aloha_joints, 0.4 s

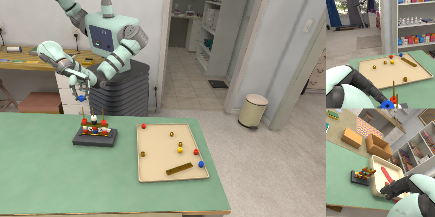R joints 151 47 -85 89 -108 112 -142, 406 3 474, 0 0 -100, 100 0 0, 81, tips 13 -10 103, 18 89 104, 3 90 105. L joints 58 -3 21 92 -12 -157 172, 525 371 176, 41 50 -76, 77 -64 0, 7, tips 13 -25 105, 13 -52 106, 6 -38 54. Torso joints 238. Base. Camera 882 936 536, -73 -44 -53, -56 82 9
[1.013, -0.055, 0.375, 1.598, -0.213, -2.734, 3.006, 0.09, 0.013, -0.025, 0.105, 0.013, -0.052, 0.106, 0.006, -0.038, 0.054, 2.629, 0.819, -1.485, 1.550, -1.882, 1.948, -2.484, 1.00, 0.013, -0.010, 0.103, 0.018, 0.089, 0.104, 0.003, 0.090, 0.105, 0.238, 0.000, 0.000, 0.000]

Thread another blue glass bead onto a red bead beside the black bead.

[1.017, -0.044, 0.379, 1.585, -0.209, -2.725, 3.003, 0.00, 0.014, -0.035, 0.103, 0.014, -0.043, 0.103, 0.006, -0.038, 0.054, 2.629, 0.819, -1.486, 1.549, -1.882, 1.948, -2.485, 1.00, 0.013, -0.010, 0.103, 0.018, 0.089, 0.104, 0.003, 0.090, 0.105, 0.238, 0.000, 0.000, 0.000]
